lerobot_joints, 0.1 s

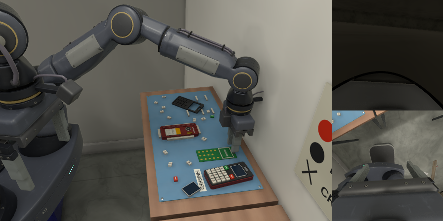R joints -15 -2 21 114 -16 80 41, 285 -120 218, 0 0 -100, 0 -100 0, 110. L joints -7 60 -3 50 -18 73 28, 645 168 35, 0 0 -100, 29 -96 0, 23. Torso joints 523. Base. Camera 559 -406 533, -15 81 -56, 99 17 -3
{"right_j1.pos": -15.5, "right_j2.pos": -1.9, "right_j3.pos": 20.8, "right_j4.pos": 114.1, "right_j5.pos": -15.7, "right_j6.pos": 80.2, "right_j7.pos": 40.6, "right_grip.pos": 100, "left_j1.pos": -6.8, "left_j2.pos": 59.6, "left_j3.pos": -2.7, "left_j4.pos": 50.3, "left_j5.pos": -18.3, "left_j6.pos": 72.6, "left_j7.pos": 27.9, "left_grip.pos": 21, "t1.pos": 523.5, "forward.pos": 0.0, "left.pos": 0.0, "turn_left.pos": 0.0}

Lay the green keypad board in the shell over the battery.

{"right_j1.pos": -15.5, "right_j2.pos": -1.9, "right_j3.pos": 20.8, "right_j4.pos": 114.1, "right_j5.pos": -15.7, "right_j6.pos": 80.2, "right_j7.pos": 40.6, "right_grip.pos": 100, "left_j1.pos": -6.6, "left_j2.pos": 59.8, "left_j3.pos": -2.7, "left_j4.pos": 50.5, "left_j5.pos": -18.3, "left_j6.pos": 72.2, "left_j7.pos": 27.9, "left_grip.pos": 21, "t1.pos": 523.4, "forward.pos": -0.2, "left.pos": 0.0, "turn_left.pos": 0.0}
